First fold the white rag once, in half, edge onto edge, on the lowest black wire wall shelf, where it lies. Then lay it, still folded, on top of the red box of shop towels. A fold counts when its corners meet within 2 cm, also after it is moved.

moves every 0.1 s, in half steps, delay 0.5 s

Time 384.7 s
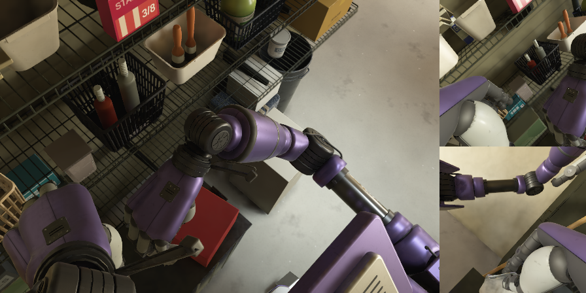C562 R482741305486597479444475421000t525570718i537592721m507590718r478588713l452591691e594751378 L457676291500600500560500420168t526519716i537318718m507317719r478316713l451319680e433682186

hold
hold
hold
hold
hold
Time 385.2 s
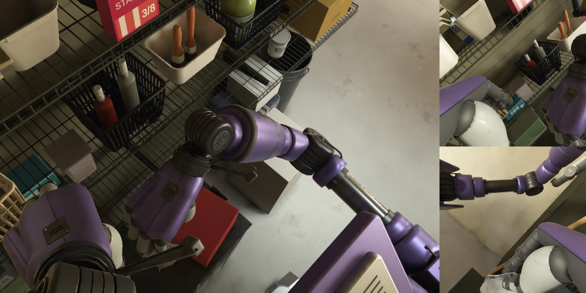C562 R482741305485597479445474421000t525570718i537592721m507590718r478588713l452591691e594752378 L457676291500600500560500420168t526519716i537318718m507317719r478316713l451319680e433682186

hold
hold
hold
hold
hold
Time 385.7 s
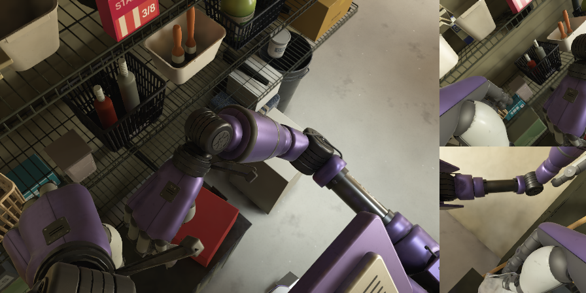C562 R482741305485597479445474421000t525570718i537592721m507590718r478588713l452591691e594752378 L457676291500600500560500420168t526519716i537318718m507317719r478316713l451319680e433682186

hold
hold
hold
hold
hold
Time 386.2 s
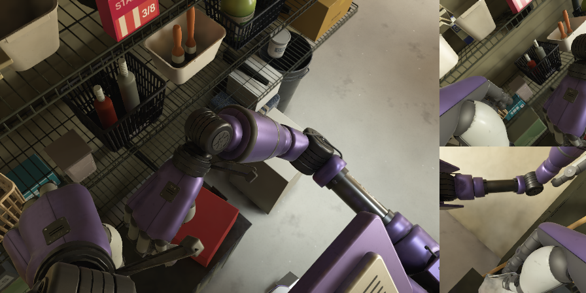C562 R482741305485597479445474421000t525570718i537592721m507590718r478588713l452591691e594752378 L457676291500600500560500420168t526519716i537318718m507317719r478316713l451319680e433682186

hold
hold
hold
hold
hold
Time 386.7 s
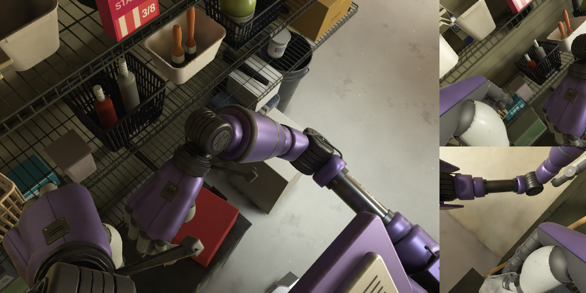C562 R482741305485597479445474421000t525570718i537592721m507590718r478588713l452591691e594752378 L457676291500600500560500420168t526519716i537318718m507317719r478316713l451319680e433682186

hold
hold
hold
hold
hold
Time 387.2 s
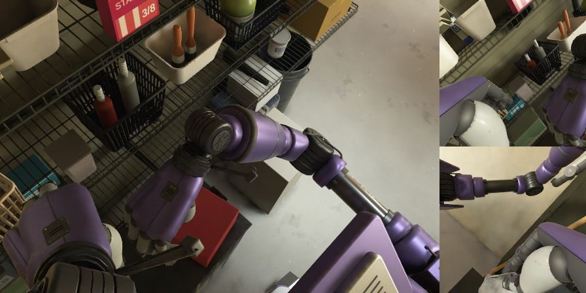C562 R482741305485597479445474421000t525570718i537592721m507590718r478588713l452591691e594752378 L457676291500600500560500420168t526519716i537318718m507317719r478316713l451319680e433682186

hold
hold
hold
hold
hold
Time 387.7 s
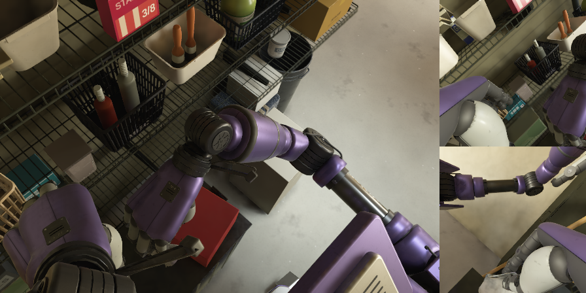C562 R482741305485597479445474421000t525570718i537592721m507590718r478588713l452591691e594752378 L457676291500600500560500420168t526519716i537318718m507317719r478316713l451319680e433682186

R504520500e506522506
R506544504e514540512
R508572508
R510586510
R512592514
R517586522
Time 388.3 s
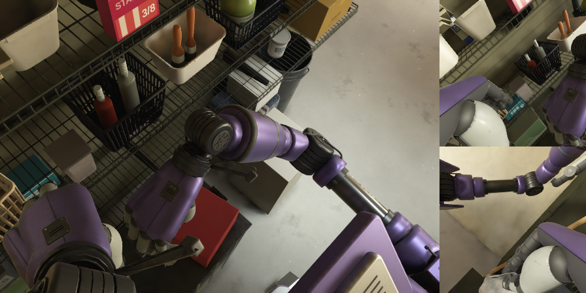C562 R482741305485597479445474421000t525570718i537592721m507590718r478588713l452591691e594752378 L457676291500600500560500420168t526519716i537318718m507317719r478316713l451319680e433682186

R527572541498500500500
R539558555496500500500e553562527
R544542565496500500500e557552529
R546528567496498500500e553544525
R546522567496498500500e550538519
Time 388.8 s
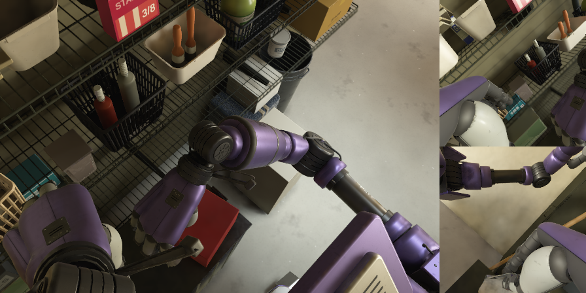C562 R484760308484597479445474421000t525570718i537592721m507590718r478588713l452591691e600766383 L457676291500600500560500420168t526519716i537318718m507317719r478316713l451319680e433682186

R544518567496498500500e548534517
R544516565496498500500e544530515
R543516561496500498500
R537514555496500498500
R535512551496498500500
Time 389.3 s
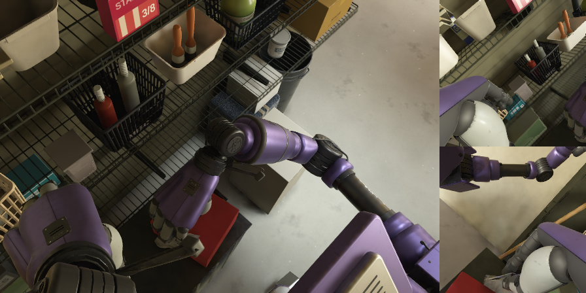C562 R493775322482596477445470422000t525570718i537592721m507590718r478588713l452591691e615781390 L457676291500600500560500420168t526519716i537318718m507317719r478316713l451319680e433682186

R533512549496498500500
R533512549498500500500
R533512547496498500500
R533512547496498500500
R529512545498500500500e524512505
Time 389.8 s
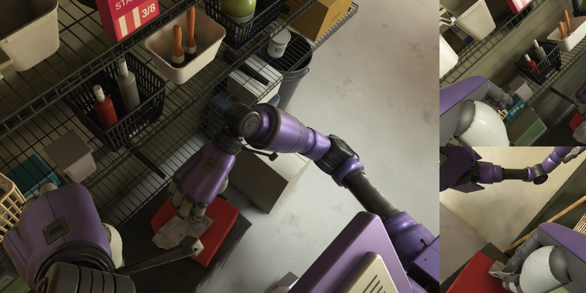C562 R505779338479594472446465424000t525570718i537592721m507590718r478588713l452591691e630790395 L457676291500600500560500420168t526519716i537318718m507317719r478316713l451319680e433682186

R525508537498500500500e520506504
R514502520
hold
hold
hold
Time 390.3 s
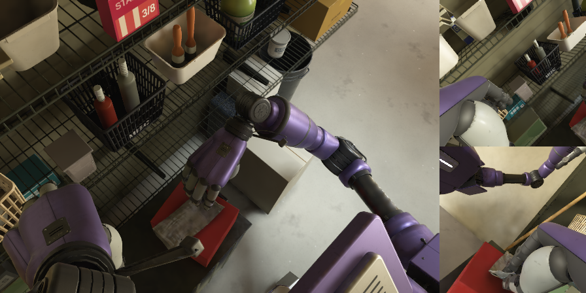C562 R513783351477592468447460425000t525570718i537592721m507590718r478588713l452591691e640796397 L457675291500600500560500420168t526519716i537318718m507317719r478316713l451319680e433682186

hold
R510500506
R516504512
R514502510
R506500502
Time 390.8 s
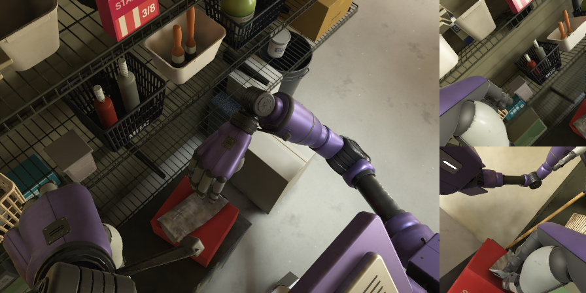C562 R517785356476591466448459425000t525570718i537592721m507590718r478588713l452591691e644797397 L457676291500600500560500420168t526519716i537318718m507317719r478316713l451319680e433682186

hold
hold
Rt502514496i499489497m500499500l500501500
Rt502506497i499497498m500505500r500507500l499507500
Rt501490499i499513501m500517501r500517500l499517501
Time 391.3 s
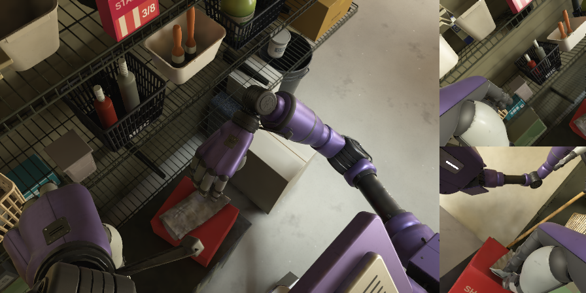C562 R519785358476591467447459425000t525570718i537592721m507590718r478588713l452591691e646797398 L457676291500600500560500420168t526519716i537318718m507317719r478316713l451319680e433682186

Rt502482499i500524501m500521501r500526501l500521500
Rt501480500i500523498m500518500r501517500
Rt500488500i500514498m500509500r500510500l501511499
Rt500496500i500504498r500503499
hold
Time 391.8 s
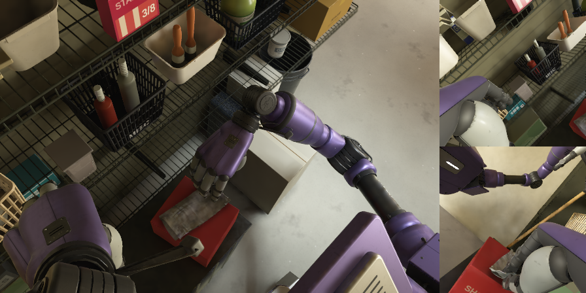C562 R519786358477591467447459425000t525568719i537591721m507591718r478590713l451594691e646797398 L457676291500600500560500420168t526519716i537318718m507317719r478316713l451319680e433682186

Ri500499500
hold
hold
hold
R502496500
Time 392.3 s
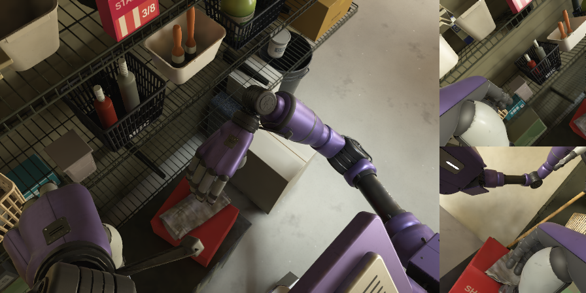C562 R519786358477591467447459425040t526549717i537616719m507614719r478616713l452618691e646797398 L457676291500600500560500420168t526519716i537318718m507317719r478316713l451319680e433682186

R506494508
R512490514
R516486518
R516482518502500498500
R516466518506500496500
R516450518510500492500
R514428516514500490500
R512418512516500490500
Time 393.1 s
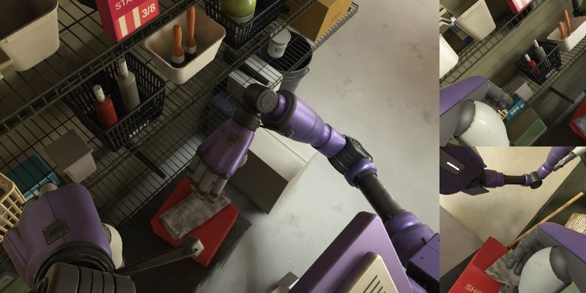C562 R520785360477591467447459425040t526548718i537615719m507615719r478616712l452619691e646797398 L457676291500600500560500420168t526519716i537318718m507317719r478316713l451319680e433682186

R508414508516500490500e466410507
R506420506514500490500
R504436502512500494500
R504456500508500496500
R504478500
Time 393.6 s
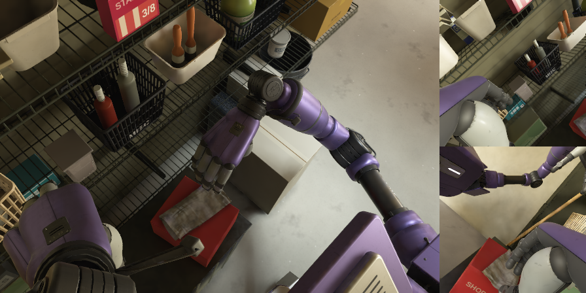C562 R524773366482595473446468423040t526548718i537615719m507615719r478616712l452619691e643782401 L457675291500600500560500420168t526519716i537318718m507317719r478316713l451319680e433682186

hold
hold
hold
hold
hold
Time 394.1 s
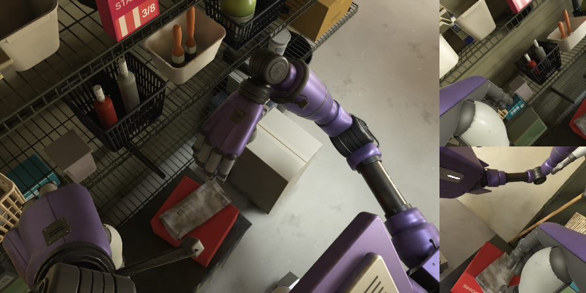C562 R526757368488598482444479420040t526548718i537615719m507615719r478616712l452619691e638766402 L457676291500600500560500420168t526519716i537318718m507317719r478316713l451319680e433682186

hold
hold
hold
hold
hold
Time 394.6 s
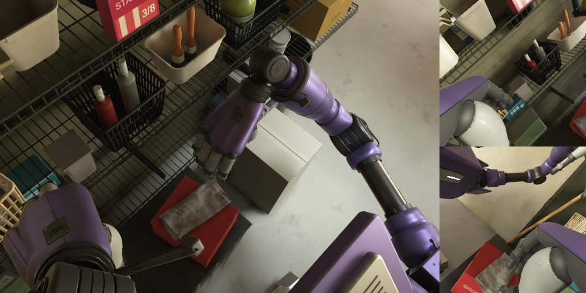C562 R526756368488598483444479420040t526548718i537615719m507615719r478616712l452619691e638766402 L457676291500600500560500420168t526519716i537318718m507317719r478316713l451319680e433682186

hold
hold
hold
hold
hold
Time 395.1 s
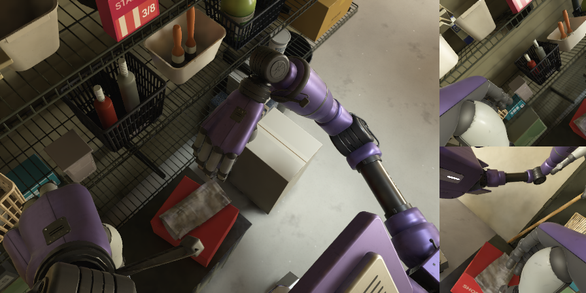C562 R526756368488598483444479420040t526548718i537615719m507615719r478616712l452619691e638766402 L457676291500600500560500420168t526519716i537318718m507317719r478316713l451319680e433682186

done
